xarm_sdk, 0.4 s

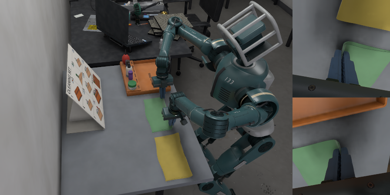R 364 -174 29, -1 20 -98, -100 -2 0, 3. L 370 35 28, 1 -20 -98, 100 3 0, 3. Base. Camera 719 997 1107, -16 -73 -67, -98 20 2
right.set_servo_cartesian([364.2, -174.0, 28.7, 179.7, 11.4, -88.9])
right.set_gripper_position(20)
left.set_servo_cartesian([369.6, 34.9, 27.6, 179.7, 11.6, 91.4])
left.set_gripper_position(22)
base.move(0.0, 0.0, 0.0)

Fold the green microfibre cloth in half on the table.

right.set_servo_cartesian([364.1, -174.4, 28.5, 179.6, 11.4, -88.9])
right.set_gripper_position(229)
left.set_servo_cartesian([368.7, 34.6, 28.2, 179.9, 11.6, 91.4])
left.set_gripper_position(231)
base.move(0.2, 0.0, 0.0)
